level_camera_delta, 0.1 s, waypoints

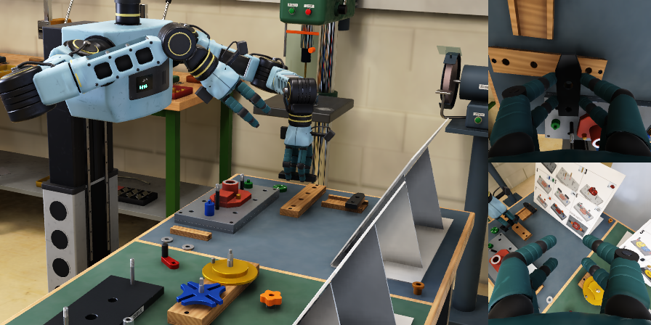R 32 324 1439, 71 67 22, 30 0 -96, 34, tips 19 -25 131, 19 25 131, -19 25 131, -19 -26 131. L 156 562 1775, 0 100 0, -31 0 -95, 25, tips 19 19 130, 19 -22 131, -19 -22 131, -19 19 130. Base. Camera 655, 1 29 96, 100 -3 0

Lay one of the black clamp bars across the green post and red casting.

R500499500500499500499t500500500i500500500m500500500r500500500 L450496514500567501486t500473487i500544472m500543473r500462477 B500500500
